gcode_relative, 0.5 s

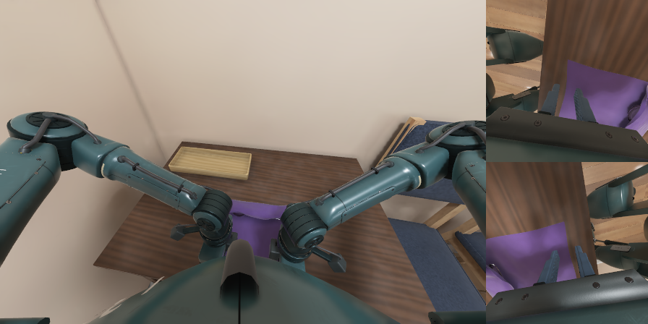R 224 -106 841, -10 2 -100, -97 20 10, 31. L 254 58 842, -10 2 -99, 98 -19 -10, 29. Base. Camera 112 -1 1329, 73 -1 -69, -1 -100 0

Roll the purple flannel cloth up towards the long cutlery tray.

T1 G91 G1 X1.5 Y-0.3 Z-26.7 A-0.6 B-5.0 C0.0 S31.2
T2 G91 G1 X-1.3 Y0.3 Z-26.4 A-1.0 B-5.0 C0.1 S29.2
